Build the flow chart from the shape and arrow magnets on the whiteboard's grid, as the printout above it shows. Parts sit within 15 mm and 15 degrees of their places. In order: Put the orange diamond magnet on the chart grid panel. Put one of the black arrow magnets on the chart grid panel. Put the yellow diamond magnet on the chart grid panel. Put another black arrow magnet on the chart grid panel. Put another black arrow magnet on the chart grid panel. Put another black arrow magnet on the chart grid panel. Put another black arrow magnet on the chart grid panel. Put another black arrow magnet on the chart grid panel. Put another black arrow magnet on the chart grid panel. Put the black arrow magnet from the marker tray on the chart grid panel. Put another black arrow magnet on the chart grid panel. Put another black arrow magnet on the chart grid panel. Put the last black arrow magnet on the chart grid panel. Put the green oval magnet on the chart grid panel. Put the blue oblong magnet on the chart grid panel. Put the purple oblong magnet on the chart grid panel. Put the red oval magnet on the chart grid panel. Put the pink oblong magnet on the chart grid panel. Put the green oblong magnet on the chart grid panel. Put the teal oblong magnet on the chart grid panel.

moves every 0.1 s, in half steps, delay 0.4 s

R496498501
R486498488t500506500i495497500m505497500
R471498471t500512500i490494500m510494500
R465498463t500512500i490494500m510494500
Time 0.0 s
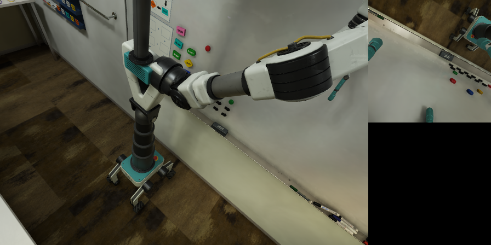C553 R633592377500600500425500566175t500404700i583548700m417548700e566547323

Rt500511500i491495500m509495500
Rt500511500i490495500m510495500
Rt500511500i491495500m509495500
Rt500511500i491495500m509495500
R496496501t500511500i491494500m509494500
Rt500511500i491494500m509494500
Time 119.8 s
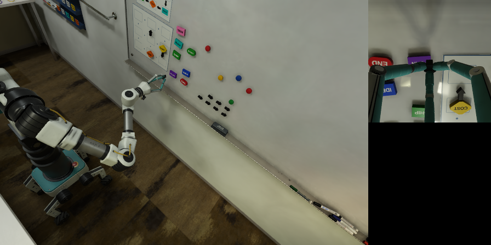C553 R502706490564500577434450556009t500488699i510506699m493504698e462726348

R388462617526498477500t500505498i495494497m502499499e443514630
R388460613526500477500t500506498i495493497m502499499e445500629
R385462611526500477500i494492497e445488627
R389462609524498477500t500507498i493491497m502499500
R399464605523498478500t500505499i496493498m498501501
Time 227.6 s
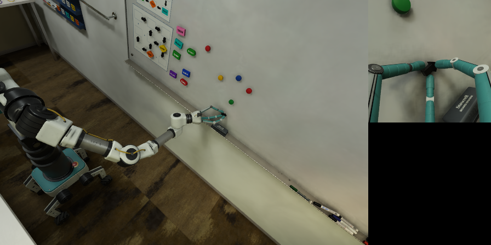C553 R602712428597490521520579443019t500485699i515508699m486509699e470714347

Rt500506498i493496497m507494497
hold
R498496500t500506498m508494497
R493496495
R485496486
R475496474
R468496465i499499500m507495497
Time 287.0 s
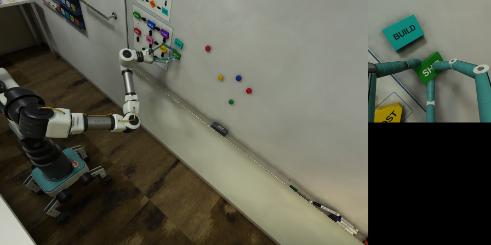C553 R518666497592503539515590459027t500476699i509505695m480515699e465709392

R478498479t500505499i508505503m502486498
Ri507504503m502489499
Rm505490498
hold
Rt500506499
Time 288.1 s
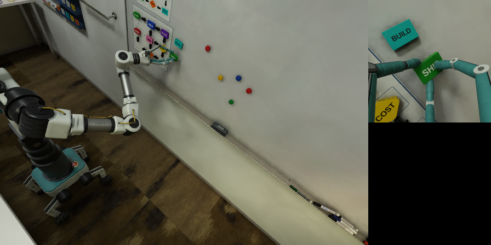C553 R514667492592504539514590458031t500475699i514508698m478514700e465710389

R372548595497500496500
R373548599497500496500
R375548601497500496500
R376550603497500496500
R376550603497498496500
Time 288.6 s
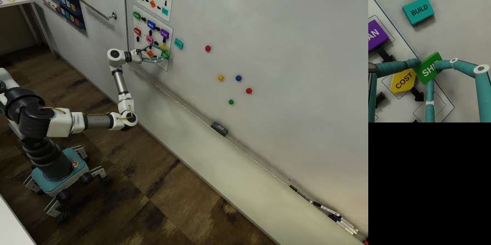C553 R498673502592503539515589458032t500475699i514508698m478514700e458713399

R378550605497498496500
R380548604497498496500
R392546604
R403540598498500498500m508492497
R425532584498500498500
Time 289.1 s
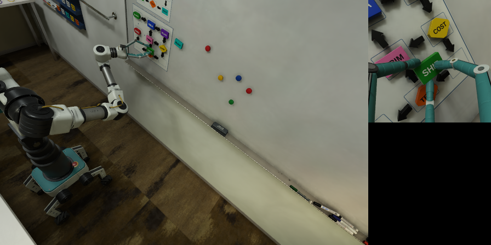C553 R474683522592501539517588456032t500475699i514508698m478514700e441715418

R445524568498498498500
R476516551498492498500
R502506536500486500500
R518500523500476500500
R520498513500470500500t500505499m505493498
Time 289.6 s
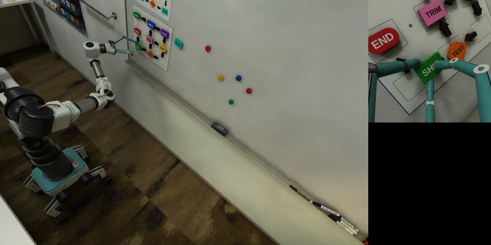C553 R452692542592500539519587455031t500475699i514508698m478514700e420712434

R517500505500470500500t500502500m502498500
R509500503500474500500t500499500m499500500
R497500505500478500500t500499500i501501500m499500500
R490502510500480500500t500498500i502501501m498500500
R481502518500478500500t500498500i502501501m498501500
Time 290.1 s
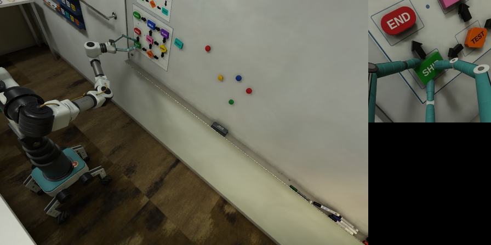C553 R451695551588500548524587456031t500475699i514508698m479514700e420712434

R475502521500478500500t500494500i505503501m495502500
R479500520500478500500t500492500i511507501m493503500
R486500513500482500500t500495500i513508501m495501500
Ri510507501
Ri508505502
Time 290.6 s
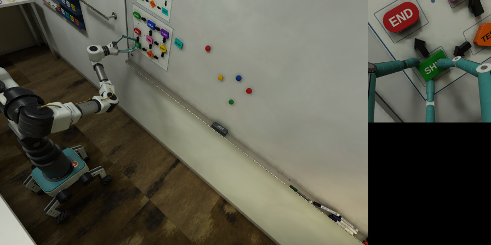C553 R451695552580500560530587460038t500473700i519510698m477515700e428715428

hold
hold
hold
Ri501501501
Ri500500501
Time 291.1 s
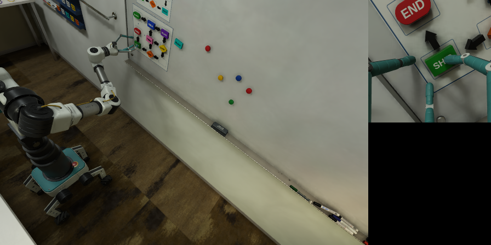C553 R446695555572500569534587464057t500465700i532518699m470517700e431716426

Ri499500501
Ri498499502
R505500505i498499501
R506500509i497498501
R506498513
R501492508i496497501
R453464453i495497501e483538485
R395428384i495496501e477560472
R358400326t500501500i498498500m501499500e472566468
R420396331502506500500i500499499
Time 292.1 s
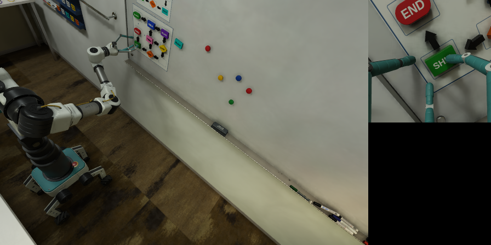C553 R446695555572500569534587464059t500465700i533520700m470517700e431716426

R516414371501512504500i500500499
R598432410501518506500
R631436426503520506500
R636436430503520506500
R637438434505520505500
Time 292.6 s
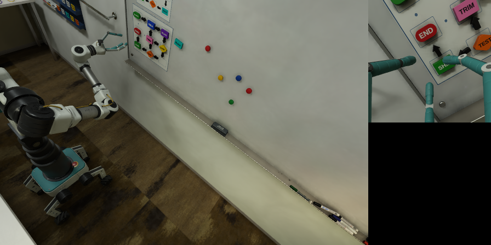C553 R430682535571500570535587465054t500466700i529516700m471517700e428724422

R637438434503520506500
R635438434503518506500
R635438434503518506500
R635438434505518505500
R637436434505520505500
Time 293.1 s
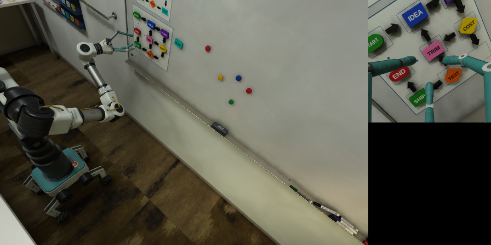C553 R454670518579503561526589462054t500466700i529517700m471516700e439721416

R635438434505520505500
R627440439503518504500
R616446445503516504500e536468473
R596454455503512504500e529474479
R571464463502510502500
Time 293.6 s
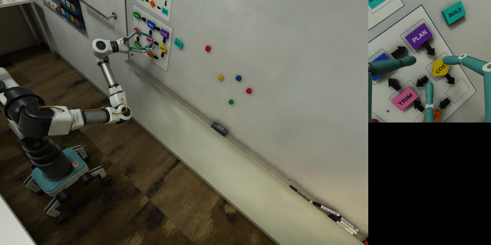C553 R483658505586505550518591462054t500466700i529517700m471516700e451715409

R541478479
R518488489
hold
hold
hold
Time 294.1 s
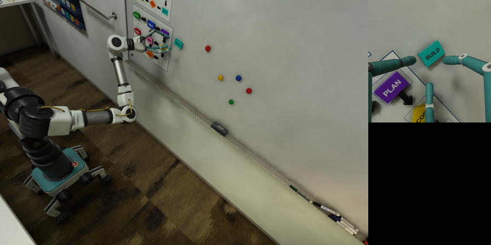C553 R507648494591507541511592462054t500466700i529517700m471516700e458708404

hold
R518500509498500498500
R535500516495500495500
R544502521
R536500522
R521498517
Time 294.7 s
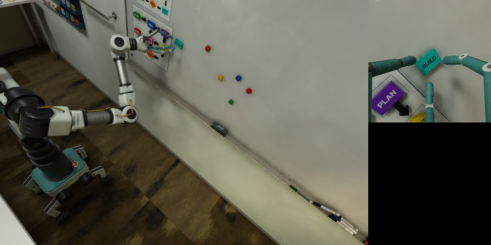C553 R510647492591506540510592462054t500466700i529517700m471516700e459707403

R510496512
R503498508
hold
R499498504
Rm499500500
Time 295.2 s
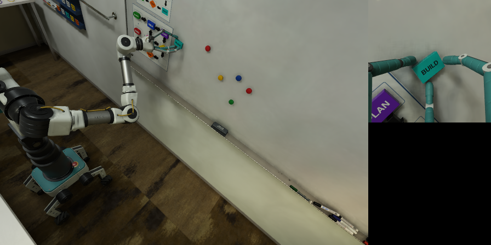C553 R517647496592505540512591460054t500466700i529517700m471516700e460705403

Rt500506500i495497500m505496500
Rt500511500i490494500m510494500
Rt500504499i495497499m505496499
Rt500507498i490494497m510493497
Rt500510497i488493496m514490495
Rt500509498i492495498m511493497
R495498497t500510497i495497498m512491496
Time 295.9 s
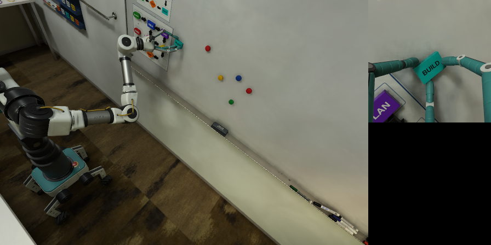C553 R518647497592505540513591460041t500474699i524514700m477514700e460705403

R490498490t500511497i497498498m513489495
R480498479i496498499m514488495
R470496467m513487495
R470496469t500506499i504503502m505488498
R478496479t500503500i509506503m499491499
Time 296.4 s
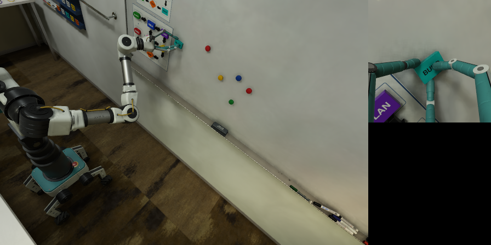C553 R518647497592505540513591460029t500475699i511506696m479514699e460705403

R488496490m499491499
Ri505502501m502492498
Rm505494498
hold
R494500501
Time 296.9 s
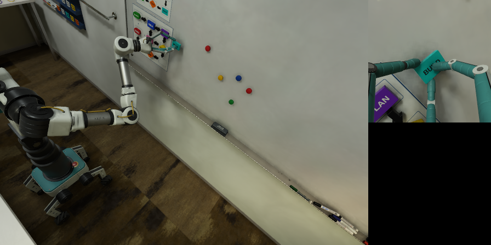C553 R514648492591505540513591460030t500475699i512507696m480514699e461707401

R485516505
R473540511500500498500
R459572519497500496500
R448598527495500495500
R441614533495500493500
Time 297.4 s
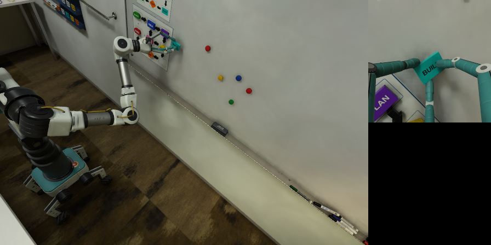C553 R514648492592505540512591460034t500474699i517509698m478513699e461707401

R439622537495500493500
R442624543495500493500
R447622548495500493500
R454616553495500495500
R462606551495500495500
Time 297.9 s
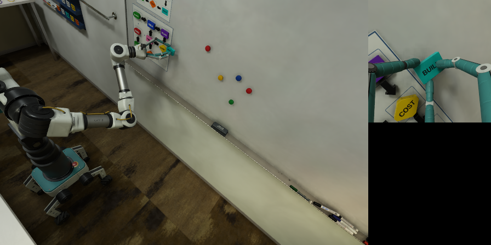C553 R506662496592504540515590458034t500474699i517509698m478513699e457715399

R471586546
R480566538497500496500
R495538531498494498500
R511518529500488498500
R520504521500478500500
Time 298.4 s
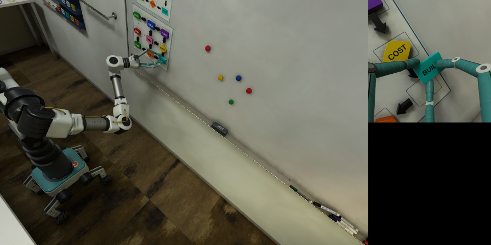C553 R497686505592501539518587455034t500474699i517509698m478513699e450725399

R520498513500470500500t500503499m504496499
R513496506500470500500t500501500m501499500
R507498503500474500500t500499500m499500500
R497498507500478500500t500499500i501501500m499500500
R488498510500480500500t500498500i502501500m498500500
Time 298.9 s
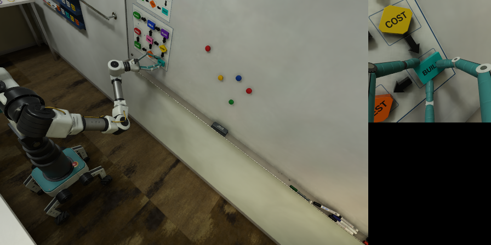C553 R496695512590500544522587455034t500474699i517509698m478513699e448727398

R478498516500478500500t500497500i502501500m497501500
R473498521500476500500t500494500i506503501m495502500
R477498518500478500500i509505501m495502500
R484498511500482500500t500497500i508505502
R491498508t500499500i506504502
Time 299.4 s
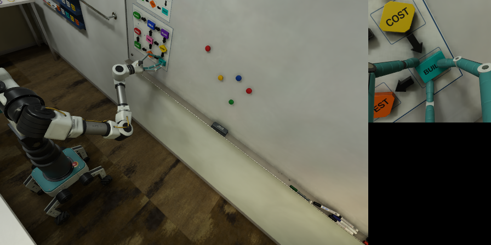C553 R497695514581500559529587460039t500473699i520511697m476514699e454727389

Rt500499500i504503502
hold
hold
Ri500501501
hold
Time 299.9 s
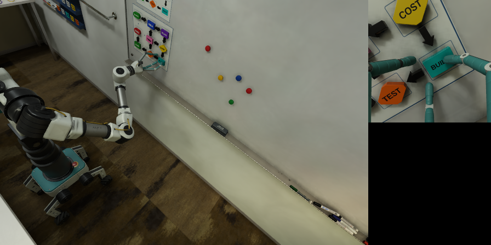C553 R492695517573500569534587464056t500466699i531517699m471517699e456727385

R503498504i499501502
R505500507
R508500509i498500502
R510498512
R480478479i498500501
R427444417i498499501e509510456
R373412354e509516435
R353402319500498498500e508516432
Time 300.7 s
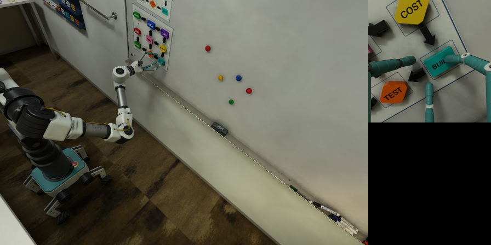C553 R492695517572500569534587464057t500466699i532518699m470517699e456727385

R385422331i500499499e509510435
R432452368m500501500
R464470401
R478480433
R487488462
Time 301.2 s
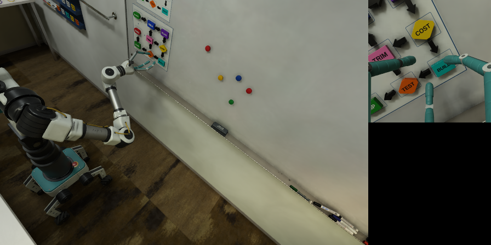C553 R478685500571500570535587465056t500466699i530518700m470517699e457728378

hold
hold
hold
hold
hold
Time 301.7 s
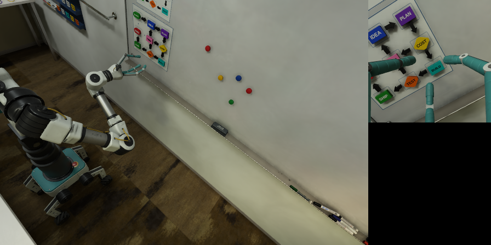C553 R469678480571500570535587464055t500466699i530517699m471517699e459729369

hold
hold
hold
hold
hold
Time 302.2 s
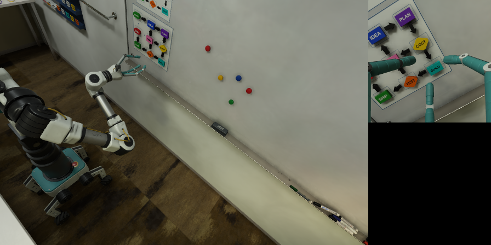C553 R469678479572500570535587464055t500466699i530517699m471517699e459729369

hold
hold
hold
hold
hold
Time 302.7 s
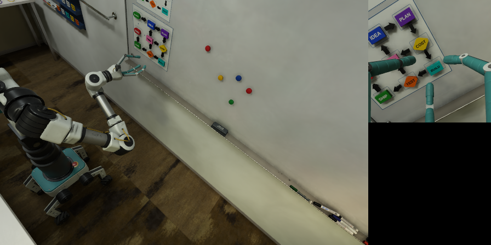C553 R469678479572500570535587464055t500466699i530517699m471517699e459729369

done
